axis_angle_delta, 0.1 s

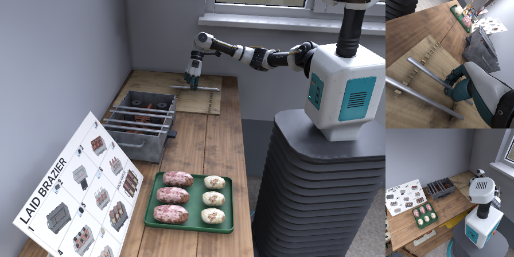R 447 -516 856, 13 -4 -99, 24 97 0, 6, tips 15 35 124, 24 56 126, 7 57 125, -10 40 60, -21 41 54. Base. Camera 638 867 1561, -12 -82 -57, -99 12 3

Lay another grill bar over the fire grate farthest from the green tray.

position: 4.0 3.1 2.8; rotation: -0.25 0.07 -0.96 2.4; gripper: 0.0; thumb: 0.1 1.3 -0.4; index: -0.1 -0.8 -0.2; middle: -0.1 -0.5 -0.2; ring: 0.0 0.1 -0.2; little: 0.0 0.0 -0.2
base: 0.0 0.0 0.0
